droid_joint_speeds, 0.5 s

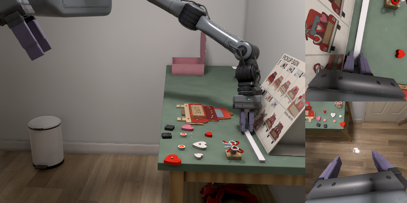R joints 44 111 -45 133 -54 16 -99, 353 -401 361, 32 30 -90, 70 -71 1, 94. L joints 58 27 -80 40 -52 3 -142, 622 251 20, 19 -32 -93, -85 -52 0, 17. Torso joints 688. Camera 953 -817 456, -55 78 -30, 82 58 0

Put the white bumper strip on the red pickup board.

[0.00, 0.00, 0.00, 0.00, 0.00, 0.00, 0.00, 0.00, 0.00, 0.20, 0.07, 0.36, -0.08, -0.12, 0.13, 0.91, 0.000]
